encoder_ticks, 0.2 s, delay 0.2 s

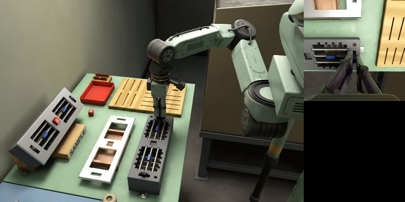R joints 82 109 -71 127 117 -93 49, 564 -80 80, 0 0 -100, 0 -100 0, 7. Torso joints 585. Base. Camera 428 666 706, 18 -78 -61, -98 -21 -2
2986,3291,1242,3495,3377,994,2604,7,585,0,0,2048

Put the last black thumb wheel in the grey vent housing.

2985,3282,1228,3504,3362,1003,2608,0,585,0,0,2048
